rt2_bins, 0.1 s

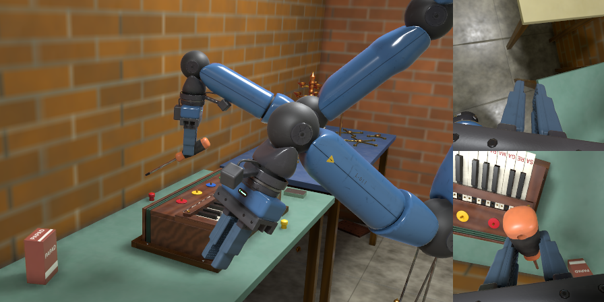R 643 -311 319, 5 -1 -100, 9 100 -1, 31. L 576 305 322, 46 8 -88, 58 -78 23, 15. Base. Camera 598 987 677, -4 -96 -27, -100 3 4

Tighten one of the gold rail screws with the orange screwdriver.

0 128 128 128 137 128 115 255 128 128 128 128 128 128 216 128 128 128
